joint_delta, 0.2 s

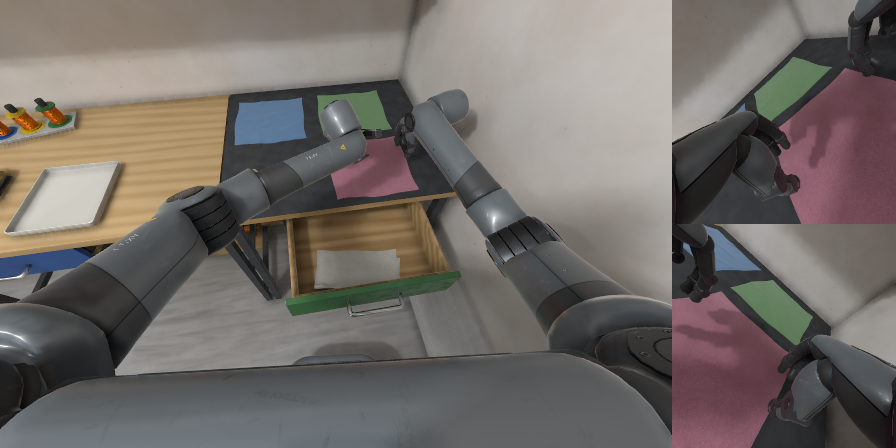R joints 41 28 -22 67 33 -61 10, 738 -248 851, 0 0 -100, 98 19 0, 40, tips 17 19 123, 26 75 125, 6 75 125, -13 40 66. L joints 62 9 -62 55 25 -65 64, 713 -49 851, 0 1 -100, -100 -3 0, 40, tips 17 -19 124, 26 -75 125, 6 -75 124, -13 -40 67. Torso joints 648. Base. Head -3 57. Camera 121 -4 1389, 54 -3 -84, -5 -100 0

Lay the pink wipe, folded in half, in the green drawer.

R505492494475496522496501t500501500i500500500m500499500r500500501 L499488493469496526502499t500500500i500500500r500500500 B500500500
